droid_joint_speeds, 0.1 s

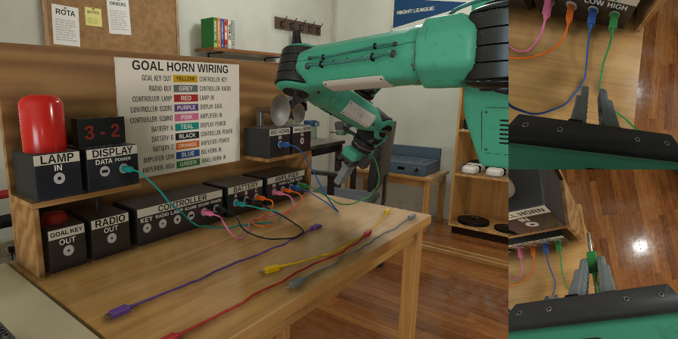R joints 111 56 -119 114 -111 61 -114, 631 -298 223, 49 -1 -87, -2 -100 0, 14. L joints 88 -5 -111 91 -125 75 -74, 556 -157 87, 52 -1 -85, -2 -100 0, 15. Torso joints 659. Base. Camera -57 955 359, 64 -74 -19, -76 -65 0

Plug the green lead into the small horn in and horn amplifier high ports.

[-0.11, -0.42, 0.14, -0.02, -0.05, 0.13, 0.40, 1.00, 0.07, 0.21, -0.07, 0.74, -0.15, 0.23, 0.42, 0.81, -0.003, 0.000, 0.000, 0.00]
